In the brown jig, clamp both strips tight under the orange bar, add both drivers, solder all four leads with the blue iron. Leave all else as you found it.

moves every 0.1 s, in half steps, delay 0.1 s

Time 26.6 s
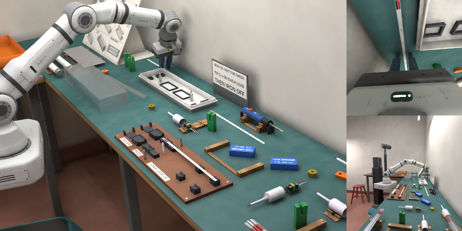C526 R478688755483592535412502453021e412611686

hold
hold
hold
hold
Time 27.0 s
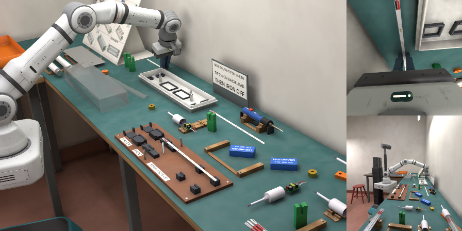C526 R478688755483592535412502453006e412611686

hold
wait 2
R500482500
R500460500
R497442499
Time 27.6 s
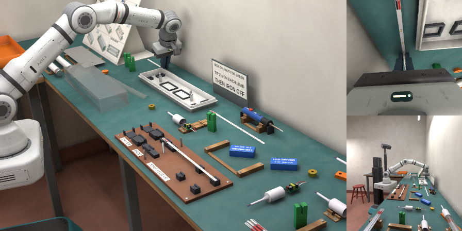C526 R478687755483592535412502453006e412611686

R496442499
R497438499
R498432494500502500500
R499430468500514500500
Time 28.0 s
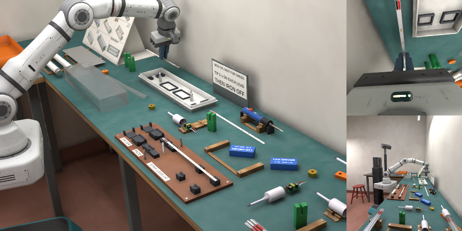C526 R478674755483592535412502453006e410607684

R501434438500528500500
R502458406500544500500
R504486382498556501500
R504500371498560501500
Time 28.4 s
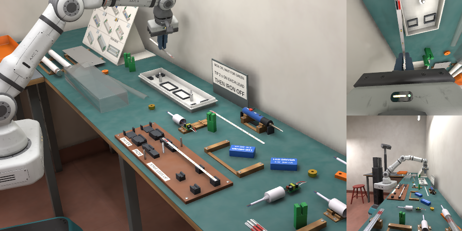C526 R478662743490592538404502471006e404595675

R505500368498562501500
R504500369498562501500
R503498367500560500500
R505498366500560500500
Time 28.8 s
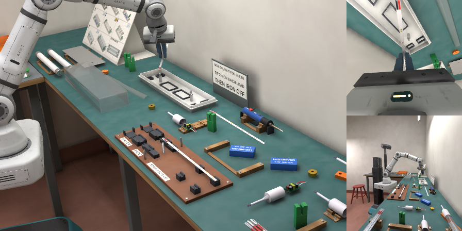C526 R480662715508592539401501516006e392581660

R505500368498562501500
R505500368498562501500
R505500366498560501500
R504500365498560501500
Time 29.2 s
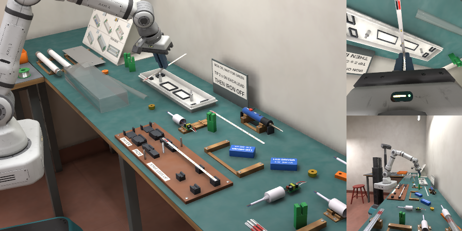C526 R481662687524592532418501558006e383574649

R502500365498562501500
R502500365498562501500
R504500365498562501500
R504500365498560501500
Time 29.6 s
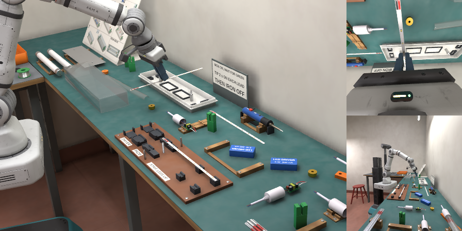C526 R482662658535592519452500588006e376571642

R502498363497560499500
R502498363498562501500
R502500363498562501500
R502502363498562501500
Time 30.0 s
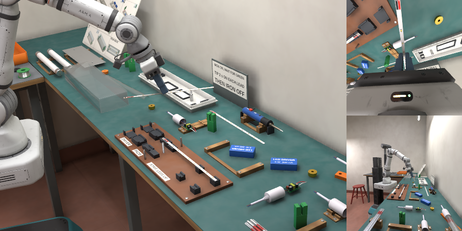C526 R482662629539592502495500600006e374571637

R499498362498562501500
R499498362498562501500
R500500364498562501500
R500500364498562501500
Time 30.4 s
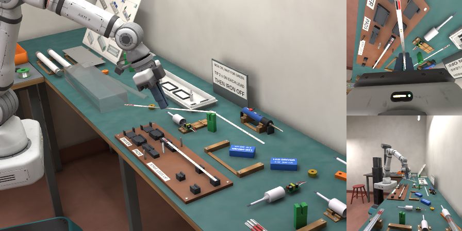C526 R482662600536592485540500592006e378573631

R500502364498562501500
R498510367498560501500
R498524377498556501500
R498554411498540501500
